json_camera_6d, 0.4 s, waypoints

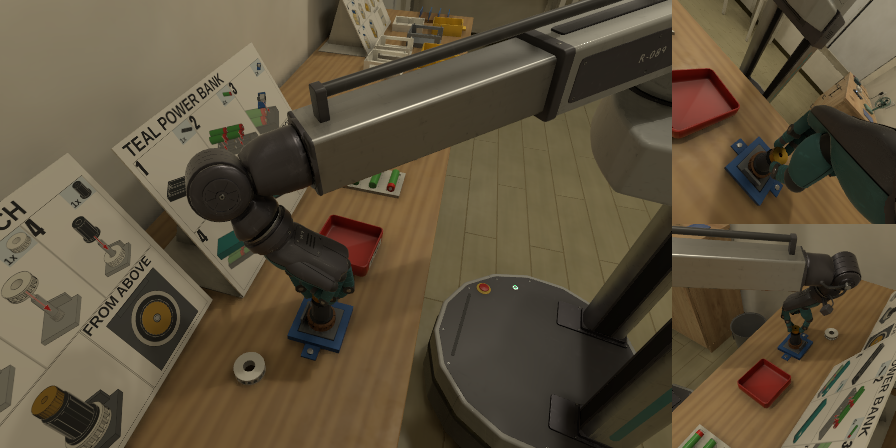R -21 98 590, -2 73 68, 100 6 -3, 17, tips 15 30 122, 24 62 123, 6 62 122, -8 29 64, -17 31 56. Camera 1358, 1 -73 -68
{"arm": {"position": [-0.021, 0.098, 0.590], "rotation": [0.061, -0.683, 0.728, 0.998, 0.056, -0.031], "gripper": 0.017, "thumb": [0.015, 0.030, 0.122], "index": [0.024, 0.062, 0.123], "middle": [0.006, 0.062, 0.122], "ring": [-0.008, 0.029, 0.064], "little": [-0.017, 0.031, 0.056]}}

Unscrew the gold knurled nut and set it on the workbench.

{"arm": {"position": [-0.021, 0.098, 0.591], "rotation": [0.396, -0.624, 0.674, 0.918, 0.284, -0.276], "gripper": 0.020, "thumb": [0.015, 0.028, 0.122], "index": [0.024, 0.063, 0.123], "middle": [0.006, 0.063, 0.122], "ring": [-0.008, 0.029, 0.064], "little": [-0.016, 0.031, 0.056]}}
